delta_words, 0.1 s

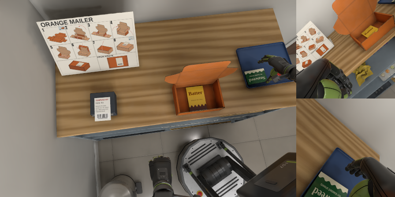R 593 938 378, -1 100 0, -19 0 98, 93, tips 15 -7 124, 21 100 125, 4 100 125, -12 101 121, -27 99 105. L 66 824 -67, 0 100 1, 3 1 -100, 0, tips 15 -43 124, 21 -54 125, 4 -50 125, -13 -51 121, -28 -53 110. Base. Camera 1026, 1 97 24, 100 -1 0

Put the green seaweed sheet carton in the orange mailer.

R left 1 down 36t500500500m500500500l499502499 L right 0 tipaway 0t501496499i500502499m500501500r500500500l500500500 B500500500
